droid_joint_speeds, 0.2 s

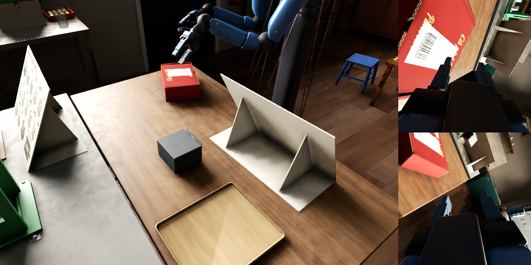R joints 22 -15 124 62 -61 -130, 503 -199 196, 84 50 -22, 34 -17 92, 60. L joints -32 16 95 -46 -78 142, 624 59 150, 75 36 -56, 52 20 83, 51. Torso joints 650. Base. Camera 983 1235 676, -29 -72 -63, -93 37 0

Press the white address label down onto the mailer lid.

[0.01, -0.01, 0.01, 0.01, 0.00, 0.00, 0.36, -0.07, -0.09, 0.60, 0.10, -0.59, -0.44, 0.33, 0.000, -0.002, 0.000, 0.00]
